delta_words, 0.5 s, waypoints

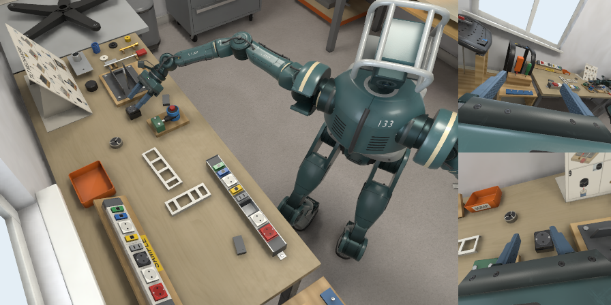R -402 1047 1101, -69 53 -49, -57 1 82, 60. L 631 857 349, -98 7 -20, -21 -15 97, 110. Base. Camera 1893, -2 78 62, 100 2 0

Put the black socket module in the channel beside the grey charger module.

R left 16 down 26 away 8 cw 3 L right 0 B500500500
